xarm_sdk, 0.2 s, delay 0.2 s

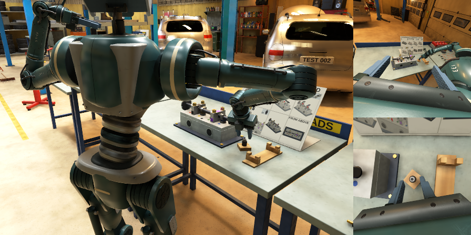R 429 -332 74, 46 -6 -89, -16 -99 -1, 40. L 239 270 531, 55 -77 -31, -81 -58 0, 110. Base. Camera -661 -530 554, 84 41 -35, 43 -90 -1
right.set_servo_cartesian([429.1, -331.6, 73.7, -179.3, -27.6, -9.3])
right.set_gripper_position(310)
left.set_servo_cartesian([238.6, 270.0, 531.3, -180.0, -71.8, -54.6])
left.set_gripper_position(850)
base.move(0.0, 0.0, 0.0)

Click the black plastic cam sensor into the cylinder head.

right.set_servo_cartesian([441.3, -333.7, 45.7, -179.3, -27.5, -9.9])
left.set_servo_cartesian([238.7, 270.0, 531.4, -180.0, -71.8, -54.6])
